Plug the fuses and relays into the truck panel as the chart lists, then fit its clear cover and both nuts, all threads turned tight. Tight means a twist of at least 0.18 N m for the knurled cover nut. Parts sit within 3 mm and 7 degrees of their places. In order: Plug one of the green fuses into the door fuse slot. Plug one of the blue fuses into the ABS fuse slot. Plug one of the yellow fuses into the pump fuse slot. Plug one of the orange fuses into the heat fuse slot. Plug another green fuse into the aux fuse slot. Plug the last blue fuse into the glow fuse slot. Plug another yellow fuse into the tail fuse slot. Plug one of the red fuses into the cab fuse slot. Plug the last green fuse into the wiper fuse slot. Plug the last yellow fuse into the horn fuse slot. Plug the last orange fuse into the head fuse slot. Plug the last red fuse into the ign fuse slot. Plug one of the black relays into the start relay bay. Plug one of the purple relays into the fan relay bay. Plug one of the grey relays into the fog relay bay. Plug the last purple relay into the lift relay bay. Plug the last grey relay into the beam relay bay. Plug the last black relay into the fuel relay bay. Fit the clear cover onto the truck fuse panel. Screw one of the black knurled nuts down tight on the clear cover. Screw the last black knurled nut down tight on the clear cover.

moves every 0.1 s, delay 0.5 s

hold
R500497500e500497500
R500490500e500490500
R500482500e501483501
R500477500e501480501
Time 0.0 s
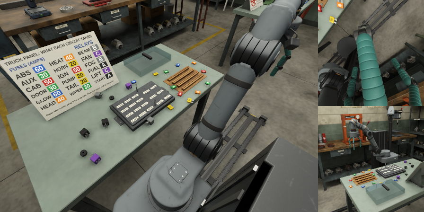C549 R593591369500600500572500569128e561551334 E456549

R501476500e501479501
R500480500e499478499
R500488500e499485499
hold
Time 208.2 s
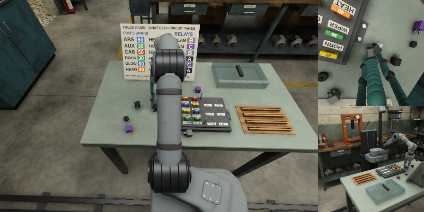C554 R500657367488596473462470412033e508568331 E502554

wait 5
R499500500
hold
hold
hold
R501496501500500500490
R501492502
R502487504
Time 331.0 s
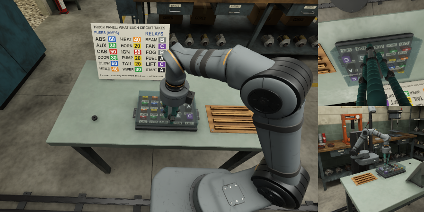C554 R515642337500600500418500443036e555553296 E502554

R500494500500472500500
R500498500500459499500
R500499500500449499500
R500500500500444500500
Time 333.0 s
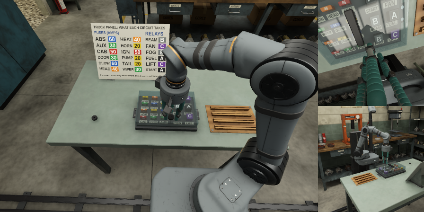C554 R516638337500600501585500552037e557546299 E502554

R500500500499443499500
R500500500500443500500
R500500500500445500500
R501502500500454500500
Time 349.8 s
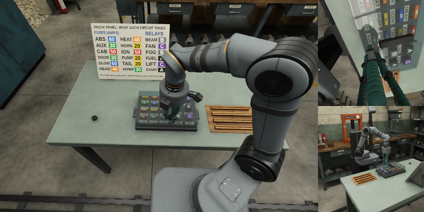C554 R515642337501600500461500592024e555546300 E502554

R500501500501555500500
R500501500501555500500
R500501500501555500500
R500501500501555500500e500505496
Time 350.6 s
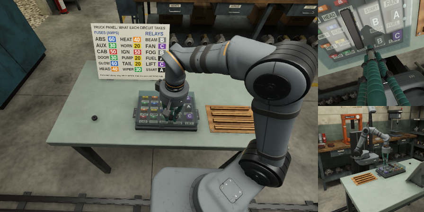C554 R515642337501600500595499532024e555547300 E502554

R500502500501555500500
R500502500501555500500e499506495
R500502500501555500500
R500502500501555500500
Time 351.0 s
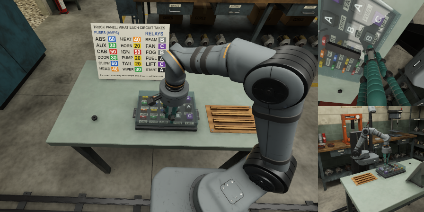C554 R515642337500600500588499452024e555549299 E502554

R500502500500555500500
R500502500500550500500
R500502500501541500500
R500502500501528500500
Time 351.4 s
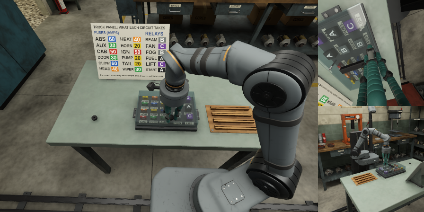C554 R515642337500600500525500403024e555550298 E502554

R500502499500513500500
hold
hold
R500502499499510500500
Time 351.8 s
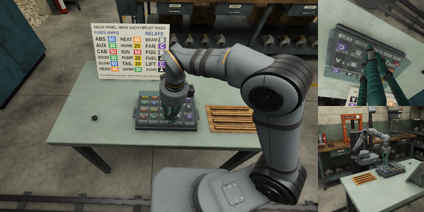C554 R515642337500600500453500412024e555552297 E502554

R500502499500518500500
R500502499500521500500
R500502499500520499500
R500502499499514500500
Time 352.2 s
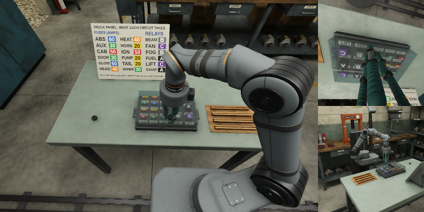C554 R515642337500600501439501421024e555552296 E502554

hold
hold
R500502500500502499513
hold
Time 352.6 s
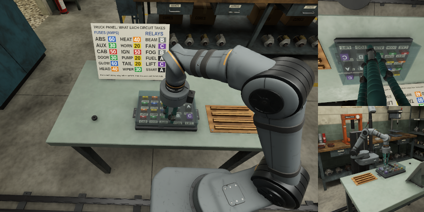C554 R515642337500600501423501436024e555552296 E502554

hold
hold
R500501500
R500494500
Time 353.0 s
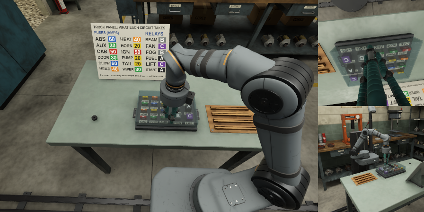C554 R515642337500600500418500443024e555553296 E502554

R498486500500497500500
R489482501500488500500
R479483502499477500505e489502509
R470489504499467499500e481506514
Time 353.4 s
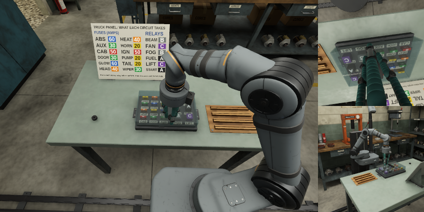C554 R515642337500600501417501444036e555553296 E502554

R464494504500461500500
R462498505500459500500
R462499505500459500500
R462501505500459500500
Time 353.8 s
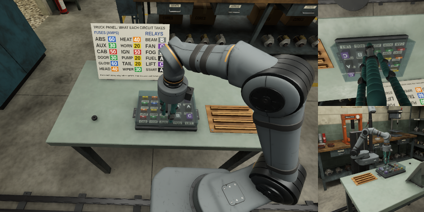C554 R512636337500600501425500434038e554552296 E502554

R462501504500459500500
R462502504500458500500
R462502505500458501500
R463503504500459501500
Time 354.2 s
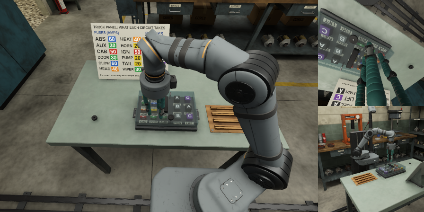C554 R497633339501600500473500404042e545554303 E502554

R463504504500459501500
R462505504501459501500
R462505505501459501500
R463505505500459500500e467514509
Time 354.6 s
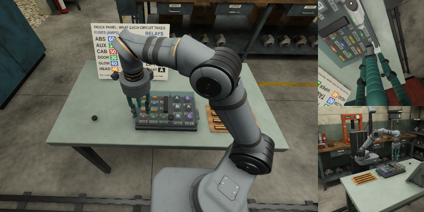C554 R481634341501600500534499406042e532557310 E502554

R463506505500459500500
R462508504500459501500
R462508504500459501500
R463509504501459500500
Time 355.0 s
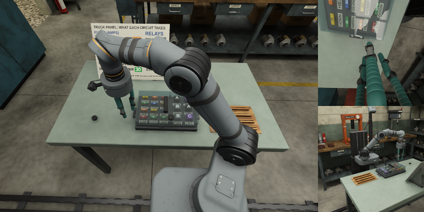C554 R465636343501600500582499443042e518560316 E502554

R463510505501459501500
R463513504500459501500
R464515505500460500500
R467518504500465500500
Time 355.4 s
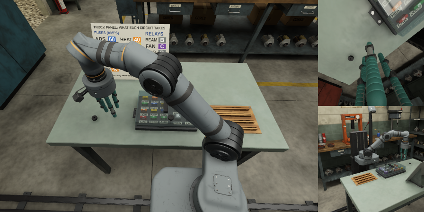C554 R448639345501600500600499501042e503566320 E502554

R473520503501471501500
R484518502501482501500
R493514502500491501500
R497507502
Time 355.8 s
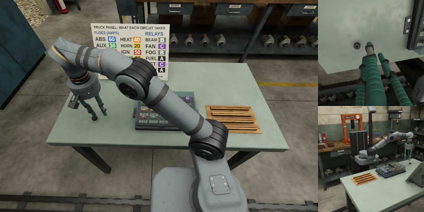C554 R432643347501600500581499559042e487572322 E502554

hold
hold
R500500500
R500501500
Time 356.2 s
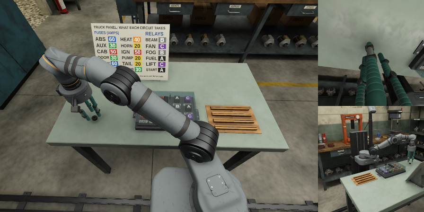C554 R423651348502600500555499584043e475578322 E502554

R499505499501499500500
R499508499e501506499
R499512499e500511501
R499515500e501509501
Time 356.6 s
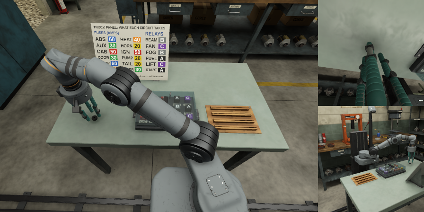C554 R422652348501600500553500585043e475579323 E502554

R500513500
R500507500
R500503500
hold
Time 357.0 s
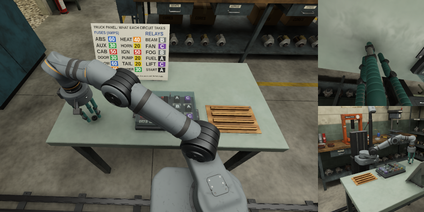C554 R422655348501600501553499585042e475580322 E502554

hold
R500500500500500501480
hold
hold
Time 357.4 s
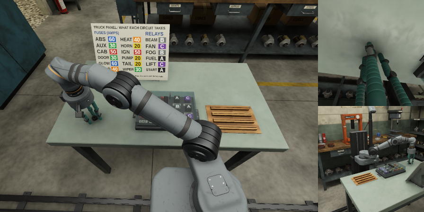C554 R422659348501600501553499585043e475583323 E502554

R500500500
hold
hold
hold
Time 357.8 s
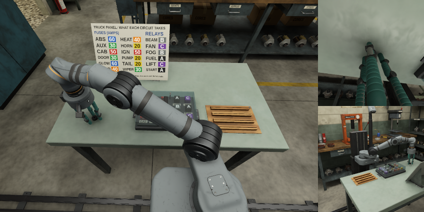C554 R422660348500600501553499585040e475583323 E502554

R500500500500500500497
hold
hold
hold
hold
